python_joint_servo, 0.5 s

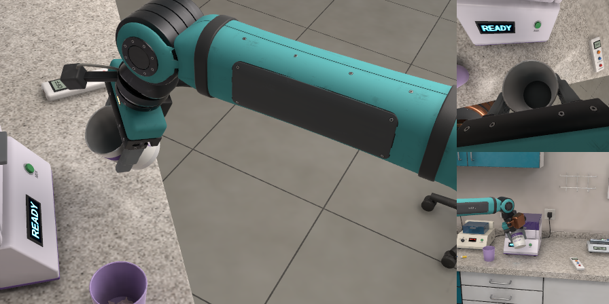R joints -44 1 92 -2 64 126, 569 475 155, 29 24 -92, 94 10 33, 70. Camera -53 525 719, 69 -24 -68, -26 -96 7
arm.servo_j([-0.761, 0.021, 1.613, -0.030, 1.114, 2.193])
arm.gripper.move(0.070)

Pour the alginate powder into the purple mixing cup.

arm.servo_j([-0.625, 0.042, 1.652, 0.312, 0.961, 2.219])
arm.gripper.move(0.060)
